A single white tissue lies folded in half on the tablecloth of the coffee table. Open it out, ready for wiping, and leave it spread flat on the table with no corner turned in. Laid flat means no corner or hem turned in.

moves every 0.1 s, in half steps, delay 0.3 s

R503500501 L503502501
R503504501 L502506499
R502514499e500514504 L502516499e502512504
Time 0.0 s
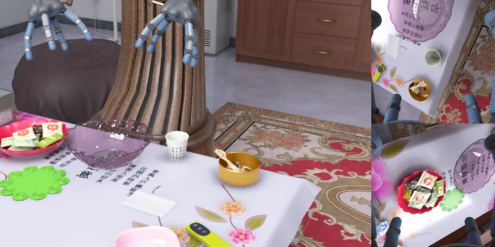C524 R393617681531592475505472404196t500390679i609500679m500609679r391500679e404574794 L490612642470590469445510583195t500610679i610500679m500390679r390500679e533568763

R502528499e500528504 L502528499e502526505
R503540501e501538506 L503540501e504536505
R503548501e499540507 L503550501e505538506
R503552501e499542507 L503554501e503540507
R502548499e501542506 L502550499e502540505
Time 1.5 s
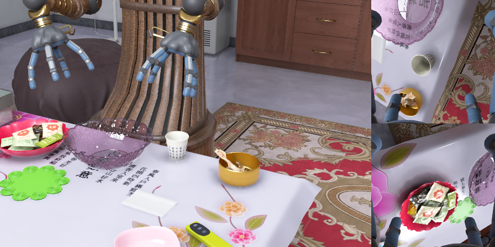C524 R393647681531592475505472404196t500390679i609500679m500609679r391500679e403602795 L490641642470590469445510583195t500610679i610500679m500390679r390500679e533596763

R502530499e501540502 L502530499e501540502
R500516500e501526502 L503518501e501526502
hold
L502502499
hold
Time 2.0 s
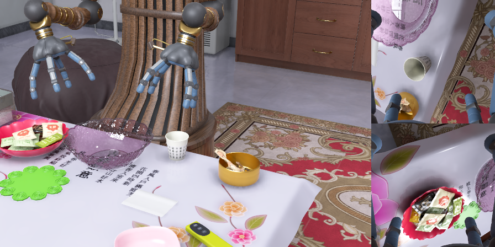C524 R393655681531592475504472404196t500390679i609500679m500609679r391500679e404612794 L490649642470590469445510583195t500610679i610500679m500390679r390500679e533606763

hold
hold
L505500487497506497500t500494500i494500500m500506500r506500500
L509494472491510495500t500489500i489500500m500511500r511500500
L513492457488514492500t500489500i488500500m500512500r512500500
L516492444486518489500t500491500i489500500m500511500r511500500
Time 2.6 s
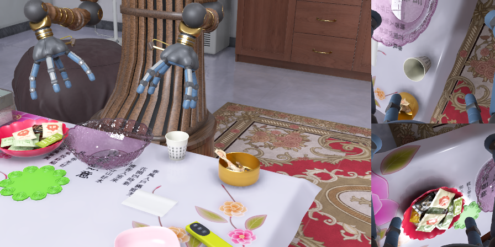C524 R393654681531592475505472404196t500390679i609500679m500609679r391500679e404612794 L490649641470590469446511584195t500608679i608500679m500392679r392500679e533606762

L519494430486520489500t500494500i489500500m500511500r511500500
L517498422486520489500t500495500i489500500m500511500r511500500
L516502420483520488500t500494500i489500500m500511500r511500500
L516504420483518488500t500493500i489500500m500511500r511500500
R503502501 L516508420484518490500t500492500i489500500m500511500r511500500
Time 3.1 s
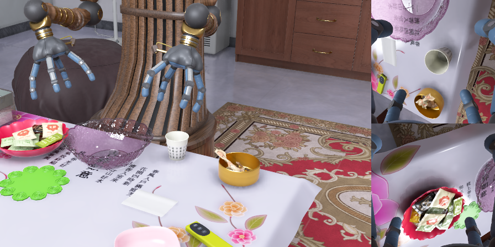C524 R393655681531592475505472404196t500390679i609500679m500609679r391500679e404612794 L494646624472588463463526589162t500593679i589500679m500411679r411500679e528610749

L514510419484518490500t500492500i489500500m500511500r512500500
L514514419483518488500t500491500i488500500m500512500r512500500
L512518420485520487500t500491500i488500500m500512500r512500500
L512520420485520487500t500491500i488500500m500512500r512500500
L512522420483518488500t500491500i488500500m500512500r512500500
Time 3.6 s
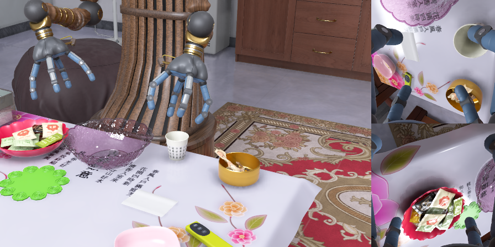C524 R393655681531592475505472404196t500390679i609500679m500609679r391500679e404612794 L497648601473585455484542589132t500580679i571500679m500429679r429500679e519612733

L513524422483518488500t500489500i488500500m500512500r512500500
L511526423483518488500t500488500i488500500m500512500r513500500
L511530423483518488500t500488500i487500500m500513500r513500500
L512532424484518490500t500487500i487500500m500513500r513500500
L512534424484518490500t500487500i487500500m500513500r513500500
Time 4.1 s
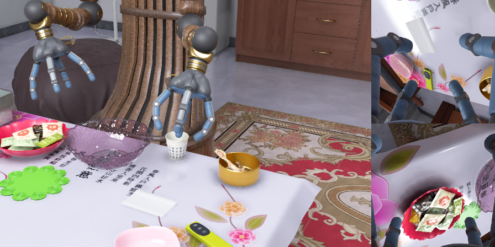C524 R393655681531592475505472404196t500390679i609500679m500609679r391500679e404612794 L499654579473581448506555583097t500563679i553500679m500447679r448500679e510611717

L510538425483518488500t500487500i487500500m500513500r513500500
L509540428483518488500t500487500i487500500m500513500r513500500
L510542431485518487500t500487499i487500499m500513499r513500499
L510544436485518487500t500487499i493500499m500507499r507500499
L508542446484518490500t500488500i494500500m500506500r506500500
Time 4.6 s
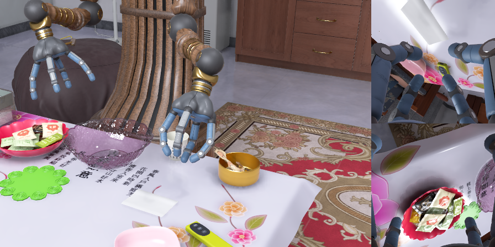C524 R393655681531592475505472404196t500390679i609500679m500609679r391500679e404612794 L501662558471576442527565571056t500542679i533500680m500467680r467500680e503607699

L509538456487516491500t500489500i496500500m500504500r503500500
L508536465490512492500t500500499i495500498m500505498r505500498
L505530473493506494500t500499500i498500500m500502500r501500500
L505524482497504497500t500498500i498500499m500502499r502500499
L502512490i498500499m500502499r502500499
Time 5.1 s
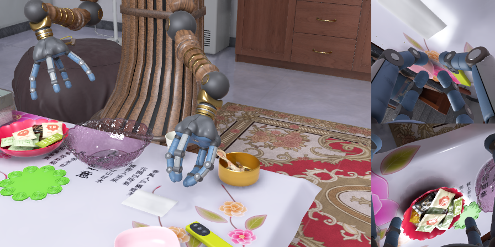C524 R393655681531592475505472404196t500390679i609500679m500609679r391500679e404612795 L503672543468571438544570557029t500526678i523500679m500477679r477500679e503601685

L504506498t500499500i501500500m500499500r499500500
Lt500499500i499500500m500501500r501500500
L502504499
L499506498i499500500m500501500r501500500
L490518493t500499500i502500501m500498501r498500501
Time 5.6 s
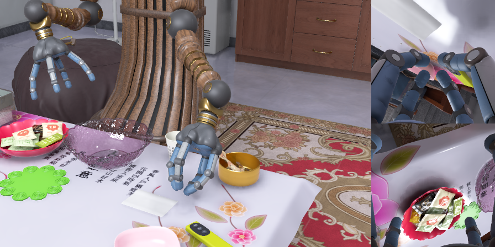C524 R393655681531592475505472404196t500390679i609500679m500609679r391500679e404612795 L503675541468571437546570555026t500524679i522500678m500478678r478500678e504600682

L482530490m500498501r498500501
L488534492
L497536499
L502532499
L504526498
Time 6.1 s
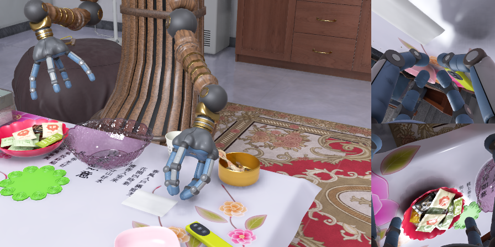C524 R393655681531592475505472404196t500390679i609500679m500609679r391500679e404612795 L500680540468571437546570555025t500523679i522500679m500478679r478500679e503598679

L504520498
L502518499
L502516499
L502516499t500503502
Lt500505503
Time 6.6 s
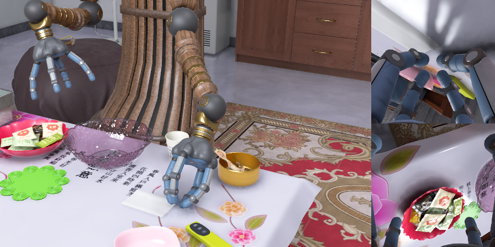C524 R393655681531592475505472404196t500390679i609500679m500609679r391500679e404612795 L500685540468571437546570555023t500520677i523500679m500478679r478500679e504597676

Lt500508504
Lt500509505
Lt500511505
L500510500t500512505
L499502503t500512505
L498496505t500513506e481516531
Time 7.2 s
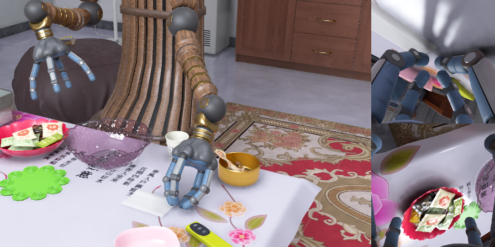C524 R393655681531592475505472404196t500390679i609500679m500609679r391500679e404612794 L500686540468571437546570555020t500517676i523500679m500478679r478500679e505597676

L495498509t500511505e481514531
L493504508
L490508507
L488508508
L492508506506494508500t500506502
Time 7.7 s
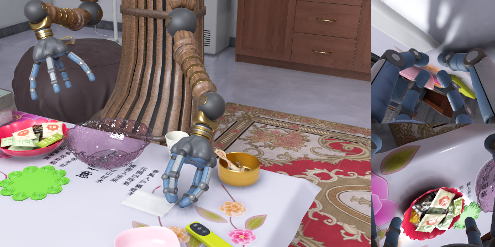C524 R393655681531592475505472404196t500390679i609500679m500609679r391500679e404612794 L499684541468571437546570555028t500525680i523500679m500478679r478500679e503598678

L499508503511488519500t500505502
L502508499513486523500
L502508499514486522500t500504502
L503508501514486522500t500504501
L503508501514486522500t500503501
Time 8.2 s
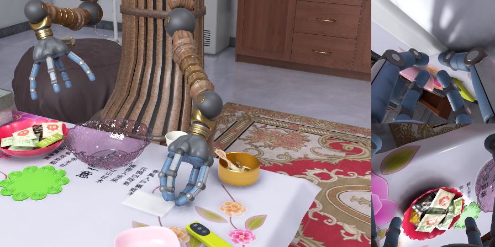C524 R393655681531592475505472404196t500390679i609500679m500609679r391500679e404612794 L498684542466571438536571561028t500525680i523500679m500478679r478500679e503597678

L500508500514488522500
L502508499516486521500t500503502
L504506500516482521500
L506502499514480522500
L507502501514478522500t500503501
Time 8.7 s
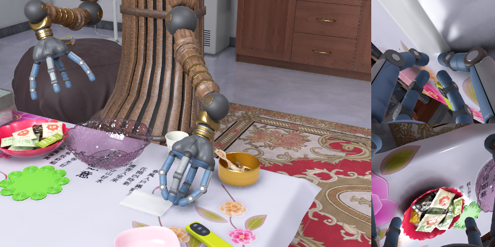C524 R393655681531592475505472404196t500390679i609500679m500609679r391500679e404612795 L497684542459571443514567573027t500524679i523500679m500478679r478500679e504595673

L507502501514478520500
L504500500514478520500t500501500
L506500499514478520500t500498499
L507502501515480519500t500497499
L507502501516480521500t500497499
